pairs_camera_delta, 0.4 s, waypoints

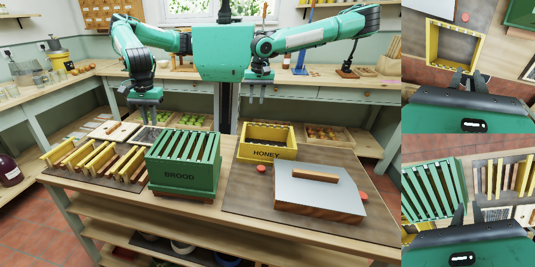R -180 -43 710, 4 85 52, -98 -8 19, 21. L 230 -138 830, 4 85 52, -98 -7 19, 30. Camera 587, -4 -85 -52

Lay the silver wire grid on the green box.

R: position x=-2 y=+0 z=+7 grip=+7 | L: position x=-6 y=+2 z=+4
